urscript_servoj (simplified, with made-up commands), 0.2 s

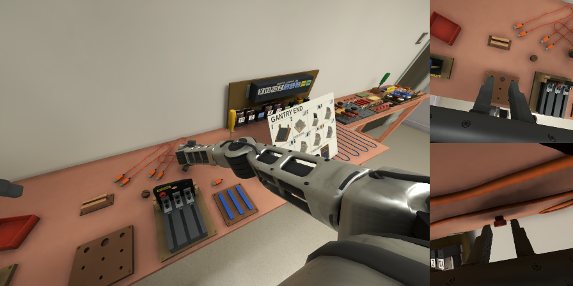R joints 66 0 -111 30 -159 53 109, 692 -179 23, 75 -43 -50, 50 87 0, 30. L joints 140 66 -124 131 -87 77 -119, 388 250 310, 38 0 -93, 0 -100 0, 25. Torso joints 473. Base. Camera 118 -35 536, 70 -31 -64, -41 -91 0
right: servoj([1.1435, 0.0058, -1.9348, 0.5220, -2.7739, 0.9261, 1.8950])
right: rq_move(184)
left: servoj([2.4517, 1.1566, -2.1580, 2.2933, -1.5113, 1.3458, -2.0697])
left: rq_move(198)
set_torso([0.473])
set_base([0.000, 0.000, 0.0000])

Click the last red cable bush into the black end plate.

right: servoj([1.1405, 0.0009, -1.9342, 0.5115, -2.7740, 0.9208, 1.8929])
set_base([0.000, 0.000, -0.0001])
